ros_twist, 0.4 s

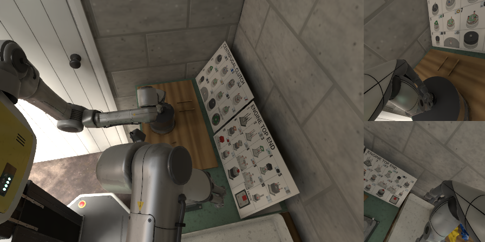R 554 -98 501, 0 0 -100, 100 0 0, 104, tips 9 -10 133, 25 112 135, 7 113 135, -11 113 131. L 476 446 145, 0 0 -100, -27 -96 0, 5, tips 16 -35 135, 17 -67 135, 7 -47 80, -11 -43 71. Base. Camera 511 -262 1041, 6 57 -82, 100 -7 2

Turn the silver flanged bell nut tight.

right_twist: {linear: {x: 0.000, y: 0.000, z: 0.000}, angular: {x: 0.00, y: 0.00, z: 0.00}}
right_gripper: {position: 0.104}
right_thumb: {thumb_x: 0.000, thumb_y: 0.000, thumb_z: 0.000}
right_index: {index_x: 0.000, index_y: 0.000, index_z: 0.000}
right_middle: {middle_x: 0.000, middle_y: 0.000, middle_z: 0.000}
right_ring: {ring_x: 0.000, ring_y: 0.000, ring_z: 0.000}
left_twist: {linear: {x: 0.001, y: 0.002, z: 0.000}, angular: {x: 0.01, y: 0.01, z: -0.83}}
left_gripper: {position: 0.000}
left_thumb: {thumb_x: 0.001, thumb_y: -0.034, thumb_z: -0.013}
left_index: {index_x: 0.006, index_y: 0.033, index_z: -0.011}
left_middle: {middle_x: 0.000, middle_y: 0.000, middle_z: -0.008}
left_ring: {ring_x: 0.000, ring_y: 0.000, ring_z: -0.007}
cmd_vel: {linear: {x: 0.000, y: 0.000}, angular: {z: 0.000}}
